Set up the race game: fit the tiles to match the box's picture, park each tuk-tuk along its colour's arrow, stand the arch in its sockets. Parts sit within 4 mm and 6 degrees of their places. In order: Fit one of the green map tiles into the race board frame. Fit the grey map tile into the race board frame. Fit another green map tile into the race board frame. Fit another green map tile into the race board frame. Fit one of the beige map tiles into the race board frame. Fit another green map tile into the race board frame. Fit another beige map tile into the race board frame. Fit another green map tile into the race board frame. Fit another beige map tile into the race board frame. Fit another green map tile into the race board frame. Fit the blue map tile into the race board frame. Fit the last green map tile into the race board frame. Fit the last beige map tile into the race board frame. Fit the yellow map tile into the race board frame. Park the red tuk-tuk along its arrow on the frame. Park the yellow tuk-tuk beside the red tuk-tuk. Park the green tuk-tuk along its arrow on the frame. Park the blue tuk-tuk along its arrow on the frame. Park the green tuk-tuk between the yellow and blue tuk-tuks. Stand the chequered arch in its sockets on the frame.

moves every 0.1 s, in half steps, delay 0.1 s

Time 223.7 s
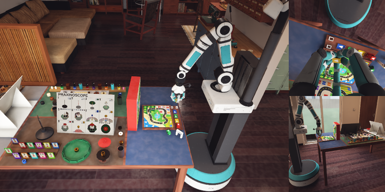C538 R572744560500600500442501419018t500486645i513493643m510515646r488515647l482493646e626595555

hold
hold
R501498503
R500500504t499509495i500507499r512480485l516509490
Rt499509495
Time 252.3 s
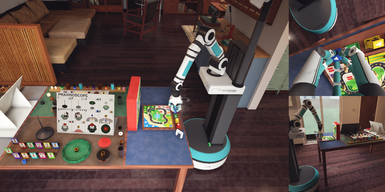C538 R570763553509600504404510475019t500482646i518495645m512514645r491512645l482494645e609613578

R502498501504502501500
R502500501514512508500
R501500498525522514500
R500504496527522514500
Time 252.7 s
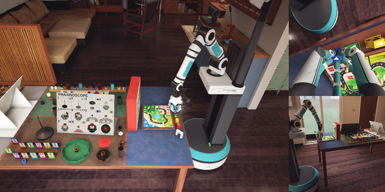C538 R570764553507599509403509479019t500482646i518495645m512514645r491512645l482494645e609614577

R499512497516514508500
R499516502
R501510503
hold
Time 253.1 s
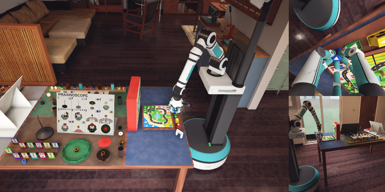C538 R570766553503598520401505491019t500482646i518495645m512514645r491512645l482494645e609617572

R502502501
R501502503
hold
Rt500514492i489498495m499495498r501493497l510500495
